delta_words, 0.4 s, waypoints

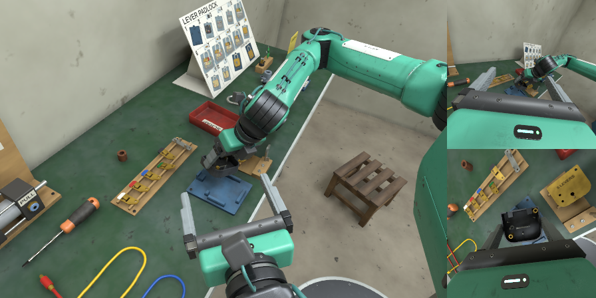R 39 571 544, -37 91 18, 81 23 54, 84. L 30 359 275, -22 7 97, 96 -15 23, 110. Base. Camera 675, 5 70 71, 100 -7 0

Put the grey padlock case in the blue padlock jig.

R right 21 down 32 near 27 tipaway 12 ccw 25 tipright 6 close 10 L right 0 tipaway 0
